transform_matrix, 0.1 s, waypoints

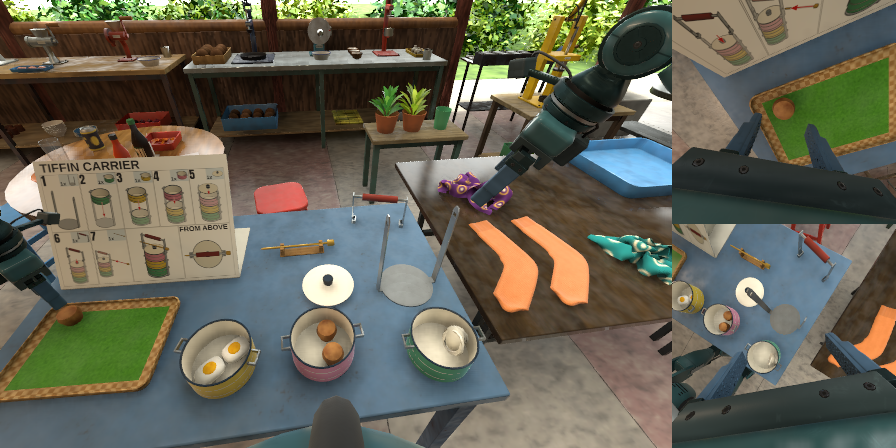R 508 -250 1150, 24 31 -92, 78 -63 -1, 110. L 462 573 913, -1 0 -100, -48 -88 1, 61. Base. Head 0 40. Camera 114 0 1390, 77 0 -64, 0 -100 0
right matrix: 0.582 0.777 0.240 0.508 0.713 -0.629 0.309 -0.250 0.391 -0.008 -0.920 1.150; gripper: 0.110
left matrix: 0.875 -0.484 -0.011 0.462 -0.484 -0.875 -0.001 0.573 -0.009 0.007 -1.000 0.913; gripper: 0.061
base: 0.000 0.000 0.000
head: 0.001 0.698

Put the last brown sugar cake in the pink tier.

right matrix: 0.584 0.775 0.243 0.508 0.715 -0.632 0.299 -0.250 0.385 -0.001 -0.923 1.150
left matrix: 0.875 -0.484 -0.011 0.462 -0.484 -0.875 -0.002 0.573 -0.009 0.007 -1.000 0.890
head: 0.003 0.698
